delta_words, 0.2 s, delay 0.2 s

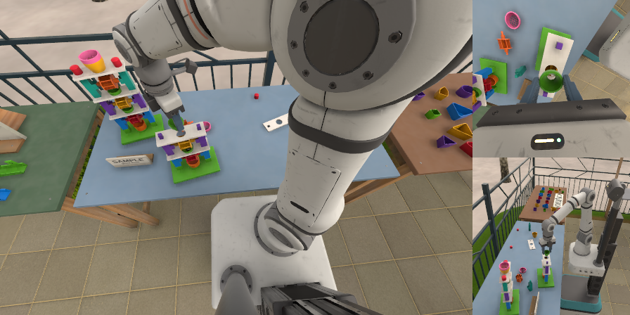R -182 411 354, 0 100 0, 61 0 -79, 45. Base. Camera 704, 0 87 49, 100 0 0

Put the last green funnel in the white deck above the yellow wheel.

R down 17 close 8 B500500500
